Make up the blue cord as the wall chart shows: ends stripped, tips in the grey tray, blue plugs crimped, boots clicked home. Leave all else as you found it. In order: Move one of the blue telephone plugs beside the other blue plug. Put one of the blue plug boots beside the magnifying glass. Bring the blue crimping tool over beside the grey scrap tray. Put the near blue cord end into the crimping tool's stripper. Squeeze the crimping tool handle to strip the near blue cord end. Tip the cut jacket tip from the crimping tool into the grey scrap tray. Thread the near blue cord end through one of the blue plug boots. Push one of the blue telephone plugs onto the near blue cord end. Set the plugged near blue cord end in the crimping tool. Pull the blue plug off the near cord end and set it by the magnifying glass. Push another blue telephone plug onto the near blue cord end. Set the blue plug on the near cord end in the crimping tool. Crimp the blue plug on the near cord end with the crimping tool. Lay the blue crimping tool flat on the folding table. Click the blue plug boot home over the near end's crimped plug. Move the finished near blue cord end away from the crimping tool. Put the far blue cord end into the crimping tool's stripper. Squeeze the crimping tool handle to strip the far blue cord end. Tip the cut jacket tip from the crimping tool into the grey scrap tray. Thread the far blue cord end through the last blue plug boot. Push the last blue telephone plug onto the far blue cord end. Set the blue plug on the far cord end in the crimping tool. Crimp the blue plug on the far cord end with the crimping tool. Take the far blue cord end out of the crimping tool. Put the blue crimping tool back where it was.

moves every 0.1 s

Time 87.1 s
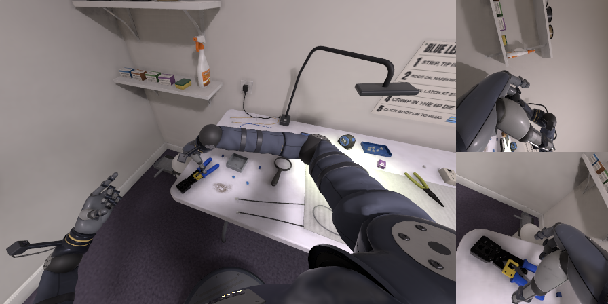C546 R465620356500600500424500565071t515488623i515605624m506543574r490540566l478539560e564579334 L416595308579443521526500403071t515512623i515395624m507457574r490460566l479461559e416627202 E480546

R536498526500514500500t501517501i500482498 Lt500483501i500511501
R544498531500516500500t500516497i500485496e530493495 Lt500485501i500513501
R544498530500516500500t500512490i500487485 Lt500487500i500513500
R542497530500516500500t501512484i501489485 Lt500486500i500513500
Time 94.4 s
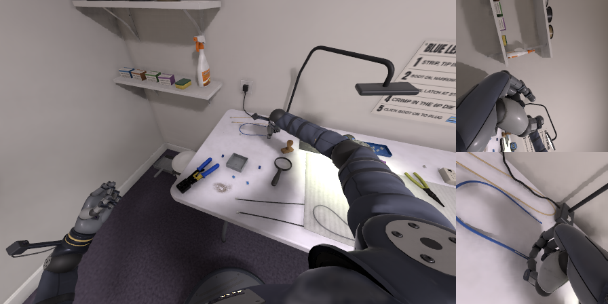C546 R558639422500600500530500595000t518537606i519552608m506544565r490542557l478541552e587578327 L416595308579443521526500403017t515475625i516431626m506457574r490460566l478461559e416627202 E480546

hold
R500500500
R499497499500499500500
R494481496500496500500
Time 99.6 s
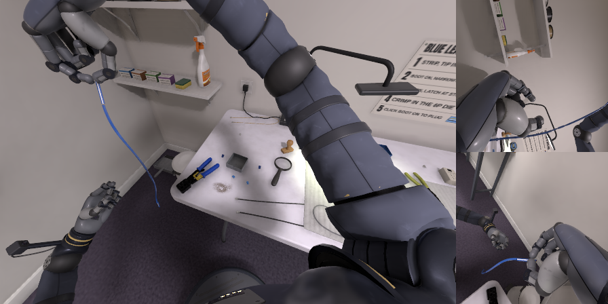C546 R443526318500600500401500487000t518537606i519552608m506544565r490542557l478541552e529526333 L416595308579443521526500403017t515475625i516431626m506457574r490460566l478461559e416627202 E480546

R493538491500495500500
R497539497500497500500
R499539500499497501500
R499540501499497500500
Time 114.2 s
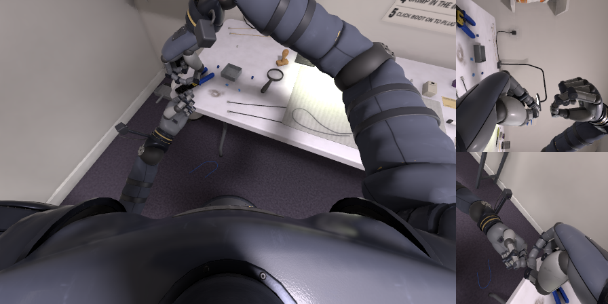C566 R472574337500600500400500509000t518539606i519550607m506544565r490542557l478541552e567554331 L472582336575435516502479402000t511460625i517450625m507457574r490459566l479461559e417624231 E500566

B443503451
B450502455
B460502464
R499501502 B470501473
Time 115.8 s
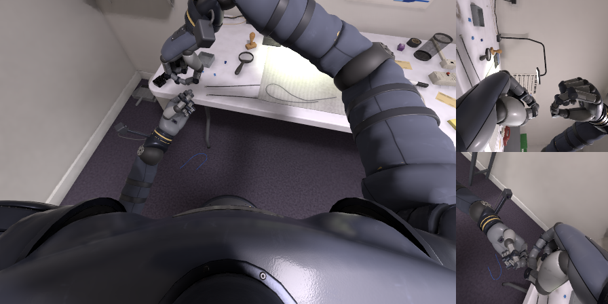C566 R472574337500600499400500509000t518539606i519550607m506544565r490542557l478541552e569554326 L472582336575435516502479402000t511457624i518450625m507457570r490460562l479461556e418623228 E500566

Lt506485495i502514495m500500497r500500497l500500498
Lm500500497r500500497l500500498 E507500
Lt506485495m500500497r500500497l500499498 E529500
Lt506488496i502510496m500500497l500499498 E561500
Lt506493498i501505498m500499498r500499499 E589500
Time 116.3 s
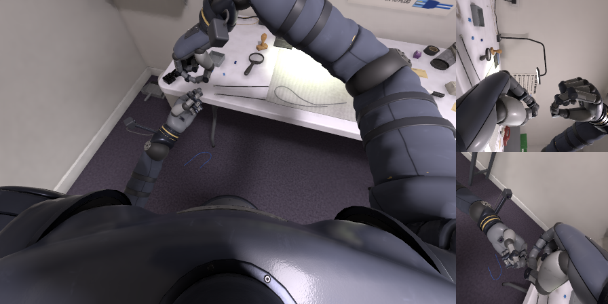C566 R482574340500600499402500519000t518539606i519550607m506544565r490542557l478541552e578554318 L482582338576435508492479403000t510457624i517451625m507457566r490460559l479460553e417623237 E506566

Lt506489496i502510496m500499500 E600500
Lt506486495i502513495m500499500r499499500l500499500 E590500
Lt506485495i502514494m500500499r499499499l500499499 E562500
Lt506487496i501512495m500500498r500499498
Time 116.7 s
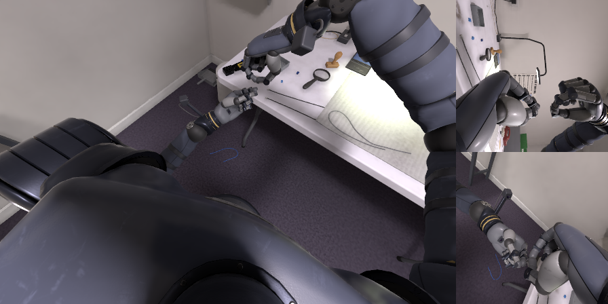C566 R522574339500600499416500555000t518539606i519550607m506544565r490542557l478541552e602554283 L521582338573435479456479413000t511456624i519451625m507456566r490458558l478459553e422623268 E528566

Lt505496499i498503499m500500501r500500501l500500501
Lt505489496i499510496m500500501r500500501l500500501
Li500511496r500499500
Lt505495499i500505499r500499500
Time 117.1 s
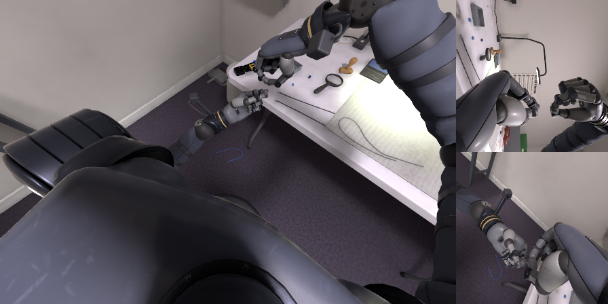C566 R526574338500600499419500558000t518539606i519550607m506544565r490542557l478541552e603554278 L525582337572435475452479415000t510457624i518451625m507456566r490458559l478459553e424623272 E531566

Lt505500500i499498500m500501503r500501503l501501502
Lt506494498i501505498m500501505r500502504l501502504
L499500500t506485495i502514495m500500502r500501501l500501501
R503498498t500502499i500500499m500500501r500499502l501499501 L493506502t505490497i501509497m500500501r500500501l500500501
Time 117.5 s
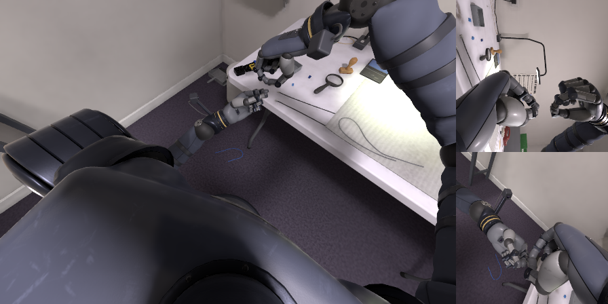C566 R526574338500600499419500558000t518539606i519550607m506544565r490542557l478541552e603554278 L525582337572435475452479415000t511457624i517450625m507457570r490459562l479460556e424623272 E531566

R508496495t500497500i499506500m500501504l500499502 L485514505t505505500i499495500m500500502r500500502l500500502
R510495494t500493501i499511501m500500504r500500505l500499504 L480518507t505516501i497481502m500500505l500500502
R510495494t500493502i499510501m500499507r500499504 L480517507t505517501i498480501r500500502l500500502
R510496494t500496500m500499506r500500502 L485511507506501503500t502512500i499485499r500500502
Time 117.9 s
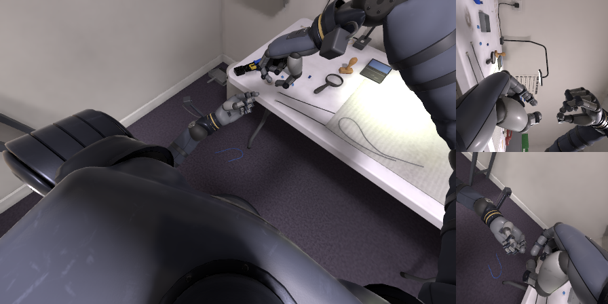C566 R530572335500600500419500558003t518533607i518560608m506544570r490541562l478540556e606554276 L517589339572435475452478415009t515470625i515437627m507456574r490459564l478460558e423623267 E531566

R510496493m500499504r500500502l500500502 L490505507512502507500r500500502l501500501
R510497493t500499499m500500502r500500502 L493501508515502509500l501500501
R510498494r500500502 L494500508516501510500t500501500r500501501
R510499493r500500502l501500501 L494499507517502510500l500501501
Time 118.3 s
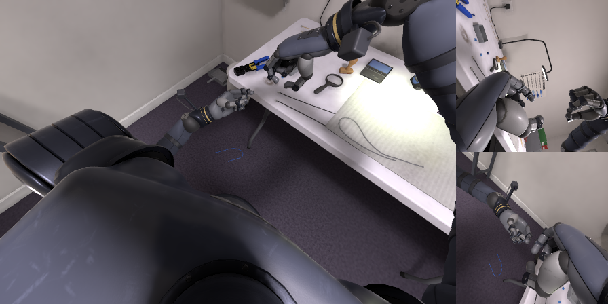C566 R534571333500600500419500558005t518532606i518562608m506543574r490541564l478540558e610554272 L514590342579452462452490413017t515475624i515431625m507456574r490459566l479460559e418621275 E531566

R510499492500501500500l501500501 L494499506517502510500
R512501491500502500500r500499501 L495499507516502510500e485489523
R513504490500504500500r500499501l500499501 L495499507516502510500
R514506489500505500500 L495499506516502510500
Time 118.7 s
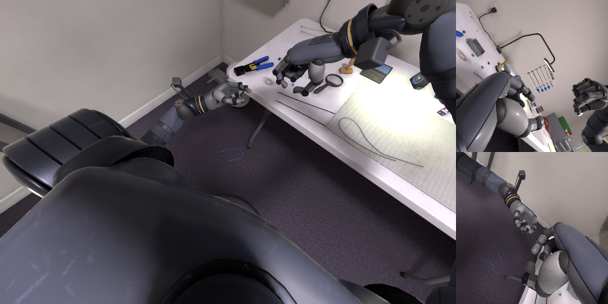C566 R539572329500600500421500561006t518532606i518562608m506543574r490540566l478540559e614555267 L512591345583475450449505414018t515476624i515431625m507456574r490460566l479461560e412617285 E531566

R514507488500505500500 L495499506516502510500
R514507488500505500500 L494499506516502510500
R513508488500504500500 L494499506516502510500
R513508488500504500500 L495499506516502510500
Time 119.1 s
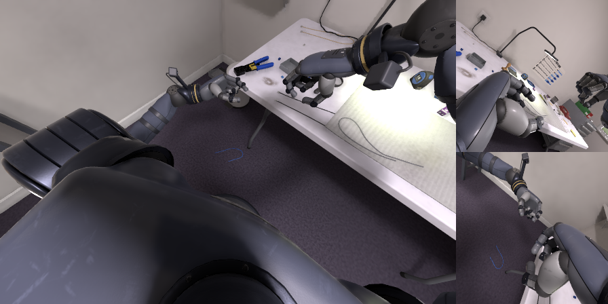C566 R545575324500600500426500567006t518532606i518562608m506543574r490540566l478539559e619558260 L509592347583501444445517418018t515476624i515431625m507456574r490460566l479461560e408612293 E531566

R513509487499505500500 L495499506516501510500
R514509488499505500500 L495499505516501510500
R514509488500505500500 L495499505516502509500
R513509488500505500500 L496499505516502509500
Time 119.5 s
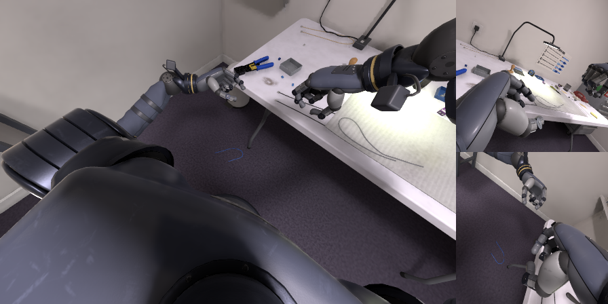C566 R551579318500600500431500572006t518532606i518562608m506543574r490540566l478539559e623560252 L507593350580527446440528425018t515476624i515431625m507456574r490460566l479461560e404606299 E531566

R513509488500504500500 L496499505516502510500
R513508488500504499500 L495499504516502510500e489482515
R513508488500505499500 L495499504516502510500
R509506492 L496500504516502510500
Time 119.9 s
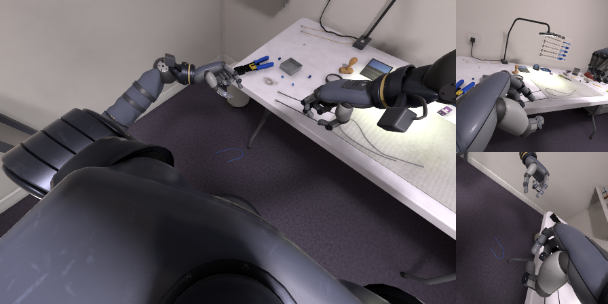C566 R557582313500600500436500577006t518532606i518562608m506543574r490540566l478539559e627562243 L505593352572551453433535435018t515476624i515431625m507456574r490460566l479461560e399599305 E531566

R503503497500501500500 L496500505516502510500
L495503508512498511500
R500500500 L492507511507493513500
L491509512504491514500
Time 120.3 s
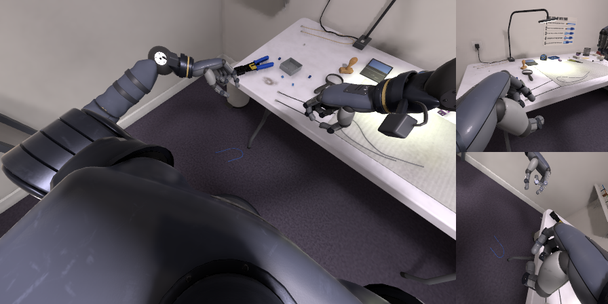C566 R558583312500600500437500577006t518532606i518562608m506543574r490540566l478539559e627562242 L502596356563570466428534439018t515476624i515431625m507456574r490460566l479461560e395591309 E531566

L491509512503491514500
L492510512503491514500
L492511513503491515500
L492510513503490515500
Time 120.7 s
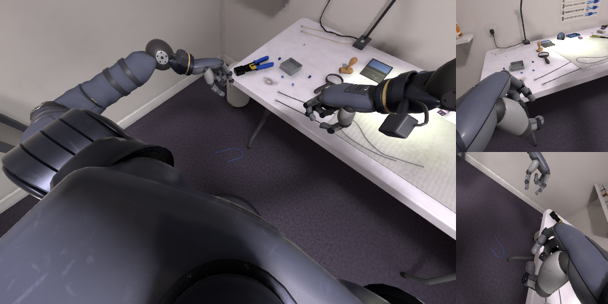C566 R558583312500600500437500577006t518532606i518562608m506543574r490540566l478539559e627562242 L498601362550584477431522431018t515476624i515431625m507456574r490460566l479461560e391580314 E531566

L492509513504490514500
L492510513504491514500
L492510513504491514500
L492510513504490514500
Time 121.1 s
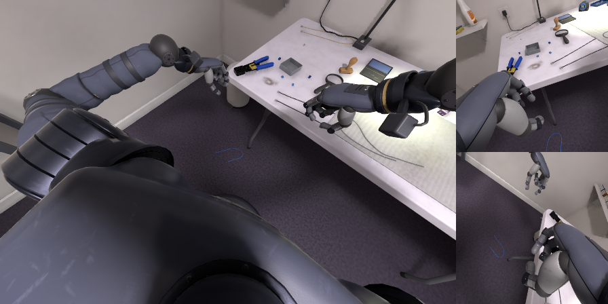C566 R558583312500600500437500577006t518532606i518562608m506543574r490540566l478539559e627562242 L493605368533593488438512422018t515476624i515431625m507456574r490460566l479461560e392575318 E531566

L492510513503490514500
L492510513503491514500
L493511513504491515500
L493512513504491515500
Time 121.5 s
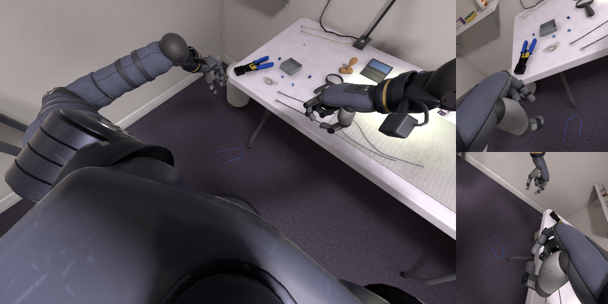C566 R558583312500600500437500577006t518532606i518562608m506543574r490540566l478539559e627562242 L489610374514599496449504414018t515476624i515431625m507456574r490460566l479461560e397579323 E531566

L493512512503490514500
L492515511502488509500
L491518511501485504500
L490520510500483501500
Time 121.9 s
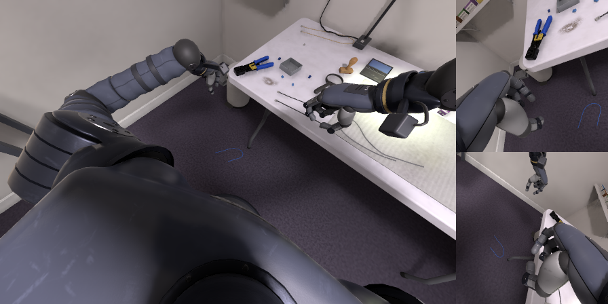C566 R558583312500600500437500577006t518532606i518562608m506543574r490540566l478539559e627562242 L485617380500600500465500406018t515476624i515431625m507456574r490460566l479461560e403585325 E531566

L490521510500483500500
L490522509501483500500
L490522509500483501500
L490522509500483501500
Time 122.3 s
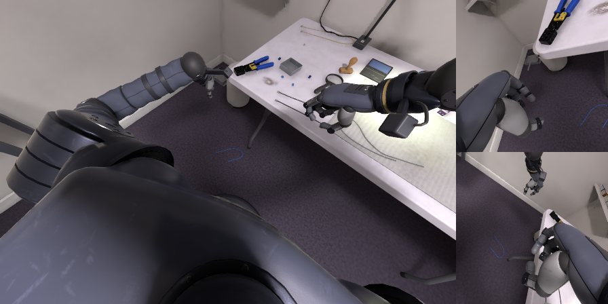C566 R558583312500600500437500577006t518532606i518562608m506543574r490540566l478539559e627562242 L481626384500600500491500400018t515476624i515430625m507456574r490460566l479461560e406590323 E531566

L490521510500483500500
L490521510500483500500
L490521510501483500500
L491522510501483501500
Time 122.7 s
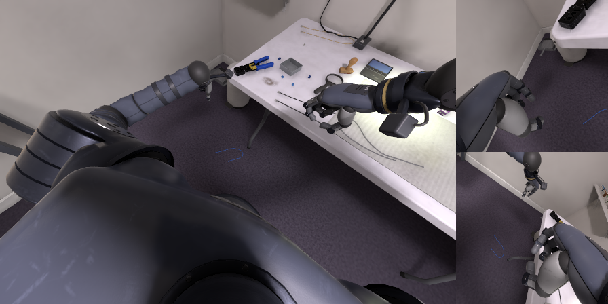C566 R558583312500600500437500577006t518532606i518562608m506543574r490540566l478539559e627562242 L476636388501600500517500401018t515476624i515430625m507456574r490460566l479461560e411596322 E531566

L491521509500483501500
L494514506500488500500
hold
hold
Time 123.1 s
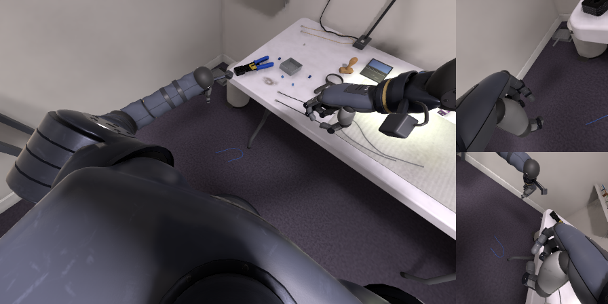C566 R558583312500600500437500577006t518532606i518562608m506543574r490540566l478539559e627562242 L473642391500600500533500406018t515476624i515430625m507456574r490460566l479461560e415600321 E531566

hold
hold
Lt500502501i499496501
Lt500512502i499486502
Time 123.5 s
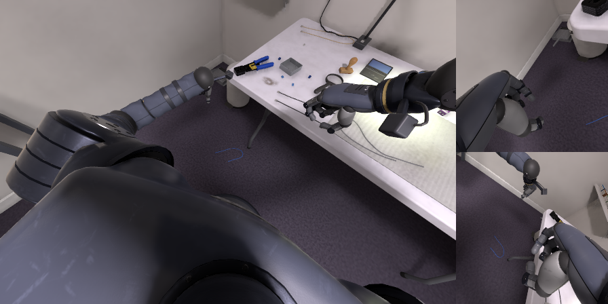C566 R558583312500600500437500577006t518532606i518562608m506543574r490540566l478539559e627562242 L474642391500600500533500406021t515478625i515428626m507456574r490460566l479461560e415600321 E531566

Lt500525501i500475501
Lt500530498i501473498
Lt500524497i501480496
hold
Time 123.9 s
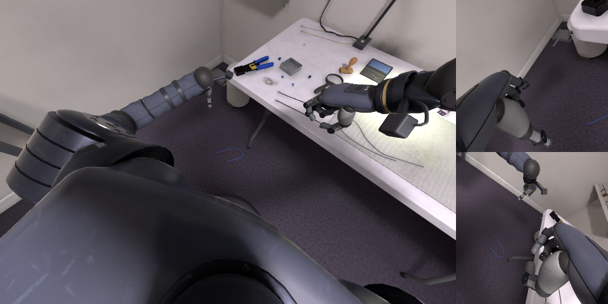C566 R558583312500600500437500577006t518532606i518562608m506543574r490540566l478539559e627562242 L474642391500600500533500406068t515510624i515398625m507456574r490460566l479461560e415600321 E531566

hold
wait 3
R500501500 L500501500
R500504500e501500499 L500504500e499502501
R500507500e501504499 L500508500e499506501
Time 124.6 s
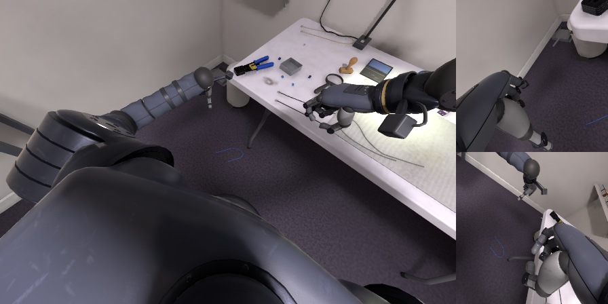C566 R558584312500600500437500577006t518532606i518562608m506543574r490540566l478539559e627562242 L474642391500600500533500406071t515512623i515397625m507456574r490460566l479461560e415600322 E531566

R500510500e500510500 L500510500e499510501
R500514500e500514500 L500513500e500514500
R500517500e500517500 L500517500e500517500
R500519500e500520500 L500520500e500519500
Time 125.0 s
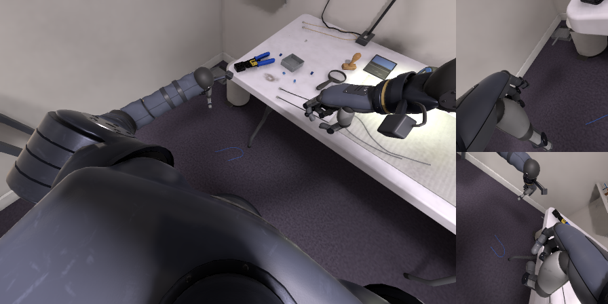C566 R558584312500600500437500577006t518532606i518562608m506543574r490540566l478539559e627562241 L474642391500600500533500406071t515512623i515397625m507456574r490460566l479461560e414600322 E531566

R500522500e500522499 L500522500e500521499
R500525500e500523498 L500525500e500522499
R500524500e500522499 L500524500e500522499
R500522500e500521499 L500522500e500521500
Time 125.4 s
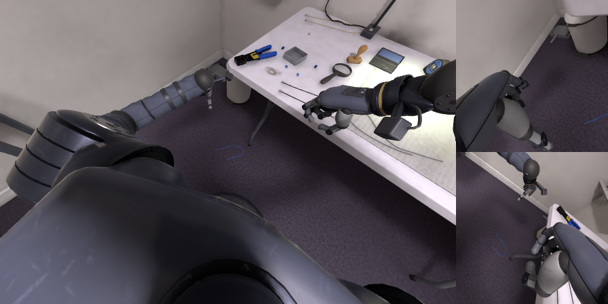C566 R558585312500600500437500577006t518532606i518562608m506543574r490540566l478539559e627562241 L474644391500600500533500406071t515512623i515397625m507456574r490460566l479461560e415600321 E531566

R500520500e500520500 L500520500e500520500
R500520499e500520500 L500519500e500520500
R500520499e500520500 L500519500e500520500
R500519500e500520500 L500519499e500520500
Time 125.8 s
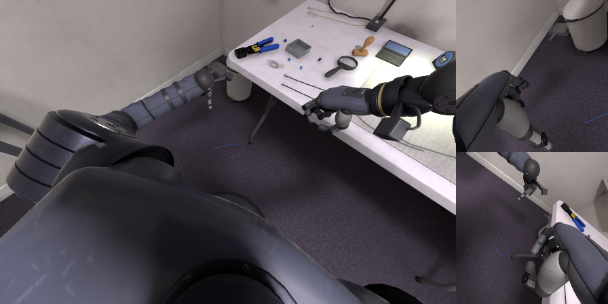C566 R558585312500600500437500577006t518532606i518562608m506543574r490540566l478539559e627562241 L474644391500600500533500406071t515512623i515397625m507456574r490460566l479461560e415600321 E531566

R500519500e500520500 L500520500e500520500
R500519500e500520500 L500519500e500520500
R500519500e500519500 L500518500e500520500
R500520500e500520500 L500520500e500520500
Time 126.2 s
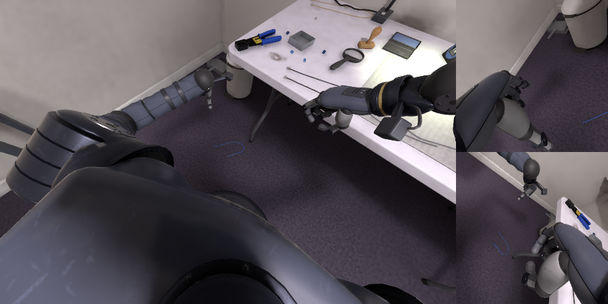C566 R558585312500600500437500577006t518532606i518562608m506543574r490540566l478539559e627562241 L474643391500600500533500406071t515512623i515397625m507456574r490460566l479461560e415600321 E531566

R500520500e500520500 L500521500e500520500
R500520500e500520500 L500520500e500520500
R500519500e500520500 L500519500e500520500
R500519500e500520500 L500519500e500520500
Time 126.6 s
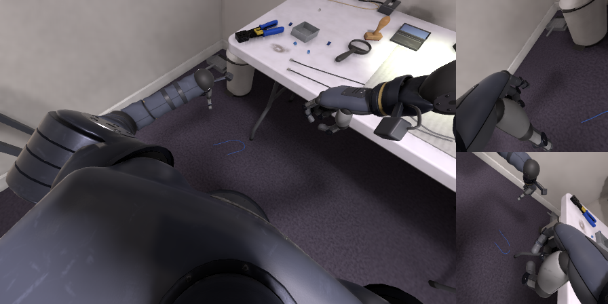C566 R558585312500600500437500577006t518532606i518562608m506543574r490540566l478539559e627562241 L474644391500600500533500406071t515512623i515397625m507456574r490460566l479461560e415600321 E531566

R500519500e500520500 L500519500e500520500
R500519500e500519500 L500519500e500520500
R500519500e500519500 L500519499e500519500
R500520500e500519500 L500519499e500519500
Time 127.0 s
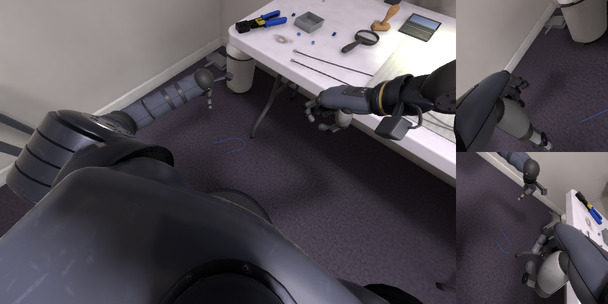C566 R558585312500600500437500577006t518532606i518562608m506543574r490540566l478539559e627562241 L474644391500600500533500406071t515512623i515397625m507456574r490460566l479461560e415600321 E531566

R500520499e500520500 L500519500e500519501
R500521499e500521499 L500521500e500520500
R500520500e500520500 L500521500e500520500
R500519500e500519500 L500520500e500520500
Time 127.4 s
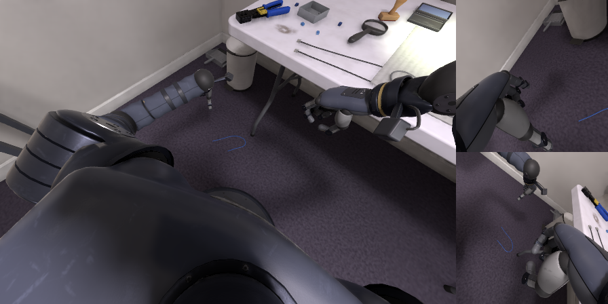C566 R558585312500600500437500577006t518532606i518562608m506543574r490540566l478539559e627563241 L474644391500600500533500406071t515512623i515397625m507456574r490460566l479461560e415600321 E531566

R500518500e500519500 L500518500e500520501
R500520500e500521500 L500519500e500520500
R500521500e500521500 L500521500e500520500
R500521500e500521500 L500521500e500521500
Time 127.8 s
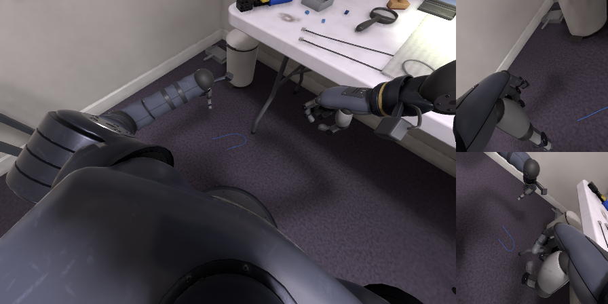C566 R558585312500600500437500577006t518532606i518562608m506543574r490540566l478539559e627563241 L474644391500600500533500406071t515512623i515397625m507456574r490460566l479461560e415600321 E531566

R500520500e500521500 L500520500e500521500
R500520500e500520500 L500519500e500520500
R500519500e500519500 L500519500e500520500
R500520500e500520500 L500520500e500520500
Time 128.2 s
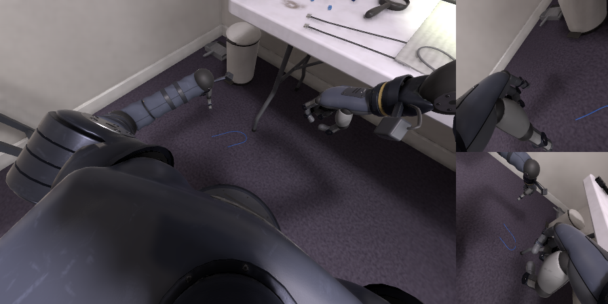C566 R558585312500600500437500577006t518532606i518562608m506543574r490540566l478539559e627562241 L474643391500600500533500406071t515512623i515397625m507456574r490460566l479461560e415600321 E531566

R500520500e500520500 L500520500e500520500
R500520500e500520500 L500520500e500520500
R500520500e500520500 L500520500e500520500
R500520500e500520500 L500520500e500520500
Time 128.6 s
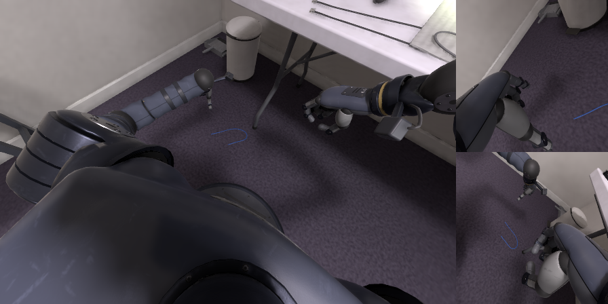C566 R558585312500600500437500577006t518532606i518562608m506543574r490540566l478539559e627562241 L474644391500600500533500406071t515512623i515397625m507456574r490460566l479461560e415600321 E531566

R500519500e500520500 L500519500e500520500
R500517500e500519500 L500517500e500519501
R500515500e500517501 L500514500e499518501
R500511500e500513501 L500511500e499515501
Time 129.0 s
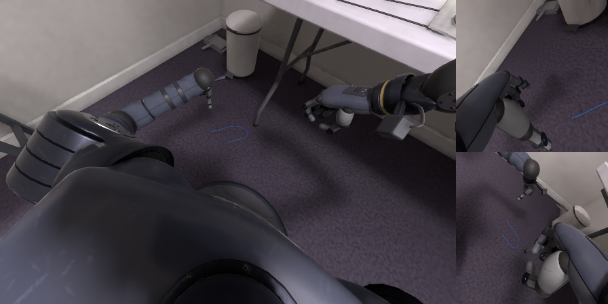C566 R558584312500600500437500577006t518532606i518562608m506543574r490540566l478539559e627562241 L474643391500600500533500406071t515512623i515397625m507456574r490460566l479461560e414600322 E531566

R500508500e500509500 L500508500e500510501
L500505500
R500502499
hold
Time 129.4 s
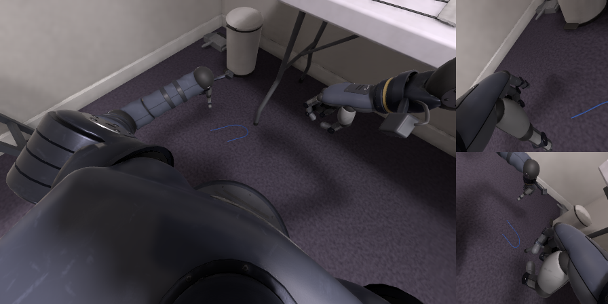C566 R558583312500600500437500577006t518532606i518562608m506543574r490540566l478539559e627561242 L474642391500600500533500406071t515512623i515397625m507456574r490460566l479461560e414600322 E531566

R500501500
hold
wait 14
R500501500 L500501500
R500505500e500505500 L500504500e500505500
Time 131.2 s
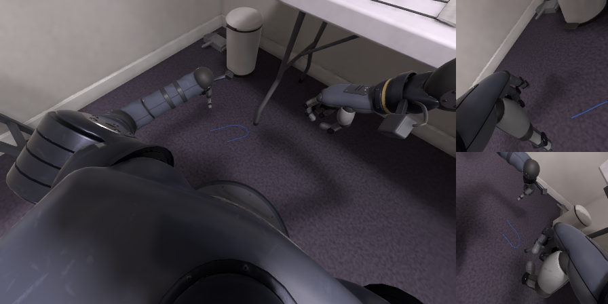C566 R558584312500600500437500577006t518532606i518562608m506543574r490540566l478539559e627562241 L474642391500600500533500406071t515512623i515397625m507456574r490460566l479461560e415600322 E531566

R500510500e500511500 L500510500e500511500
R500515500e500516500 L500515500e499516500
R500519500e500520500 L500520500e500519500
R500524500e500523499 L500524500e500521499
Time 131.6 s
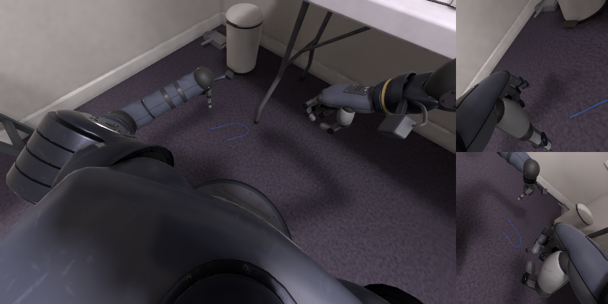C566 R558584312500600500437500577006t518532606i518562608m506543574r490540566l478539559e627562241 L474642391500600500533500406071t515512623i515397625m507456574r490460566l479461560e415600322 E531566

R500526500e500523498 L500525500e500522499
R500523500e500521499 L500522500e500522499
R500520500e500520500 L500520499e500521500
R500519500e500520500 L500520500e500520500
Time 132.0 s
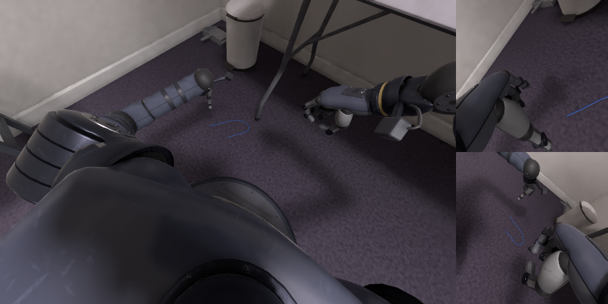C566 R558585312500600500437500577006t518532606i518562608m506543574r490540566l478539559e627562241 L474644391500600500533500406071t515512623i515397625m507456574r490460566l479461560e415600321 E531566

R500520500e500521500 L500521500e500520500
R500520500e500520500 L500519500e500520500
R500520500e500520500 L500519500e500520500
R500519499e500519500 L500519500e500520500
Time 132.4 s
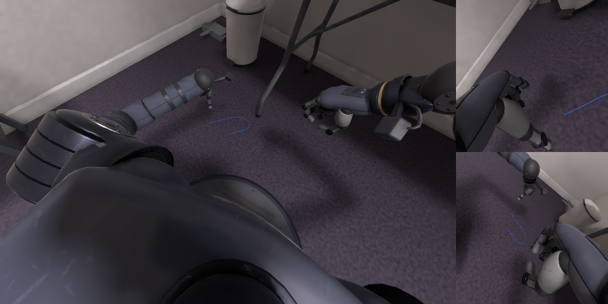C566 R558585312500600500437500577006t518532606i518562608m506543574r490540566l478539559e627562241 L474644391500600500533500406071t515512623i515397625m507456574r490460566l479461560e415600321 E531566

R500520500e500520500 L500520500e500520500
R500520500e500520500 L500520500e500520500
R500519500e500520500 L500519500e500520500
R500520500e500520500 L500520500e500520500
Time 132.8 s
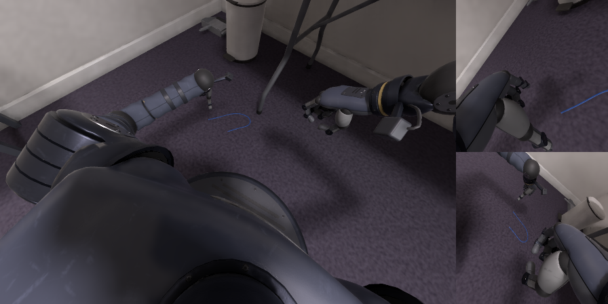C566 R558585312500600500437500577006t518532606i518562608m506543574r490540566l478539559e627562241 L473644391500600500533500406071t515512623i515397625m507456574r490460566l479461560e415600321 E531566

R500520500e500520500 L500520500e500520500
R500520500e500520500 L500520500e500520500
R500519500e500520500 L500519500e500520500
R500519500e500520500 L500519500e500520500
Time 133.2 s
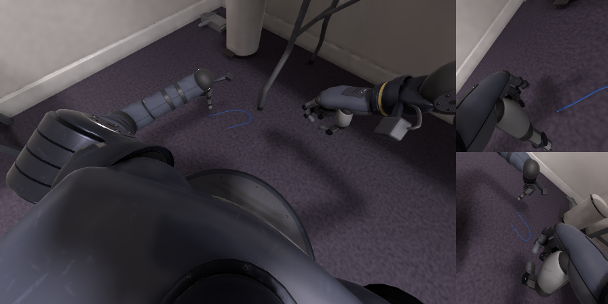C566 R558585312500600500437500577006t518532606i518562608m506543574r490540566l478539559e627562241 L474644391500600500533500406071t515512623i515397625m507456574r490460566l479461560e415600321 E531566

R500518500e500519500 L500518500e500519501
R500515500e500517501 L500515500e499518502
R500510500e500513501 L500510500e499514502
hold
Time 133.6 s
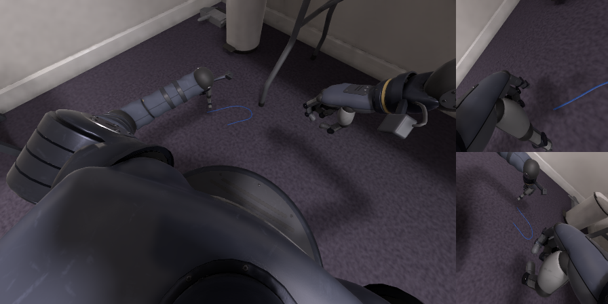C566 R558583312500600500437500577006t518532606i518562608m506543574r490540566l478539559e627561242 L474642391500600500533500406071t515512623i515397625m507456574r490460566l479461560e414599322 E531566

hold
hold
hold
hold
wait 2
